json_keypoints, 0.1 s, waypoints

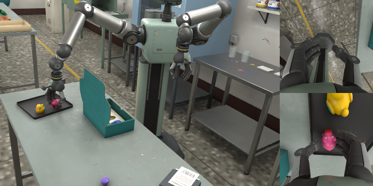R 348 -697 38, -2 -3 -100, -73 -69 4, 34, tips 0 -20 144, 23 32 147, 0 32 149, -23 32 147. L 482 -41 238, 0 0 -100, 0 -100 0, 32, tips 0 25 145, 23 -24 147, 0 -24 147, -23 -24 147. Base. Camera 1841 -618 805, -87 23 -42, 22 97 8
{"right": {"points": [350.8, -693.3, 157.5, 367.6, -678.1, 36.6, 328.2, -715.3, 38.6], "thumb": [0.0, -19.6, 143.8], "index": [23.0, 31.8, 146.8], "middle": [0.0, 32.4, 148.5], "ring": [-23.0, 32.0, 146.8]}, "left": {"points": [481.9, -41.2, 357.5, 481.6, -66.7, 237.5, 481.6, -15.1, 237.6], "thumb": [0.0, 25.4, 144.9], "index": [23.0, -23.9, 146.7], "middle": [0.0, -23.9, 146.7], "ring": [-23.0, -23.9, 146.7]}, "base": [0.0, 0.0, 0.000]}

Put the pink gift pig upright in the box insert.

{"right": {"points": [351.4, -692.9, 195.5, 363.0, -682.6, 74.9, 334.0, -709.9, 76.3], "thumb": [0.0, -13.3, 141.3], "index": [23.0, 31.9, 146.7], "middle": [0.0, 22.4, 147.8], "ring": [-23.0, 32.1, 146.7]}, "left": {"points": [481.7, -41.6, 357.3, 481.5, -67.2, 237.3, 481.5, -15.7, 237.4], "thumb": [0.0, 25.3, 145.0], "index": [23.0, -23.8, 145.8], "middle": [0.0, -23.8, 145.8], "ring": [-23.0, -23.8, 145.8]}, "base": [0.1, 0.3, -0.001]}
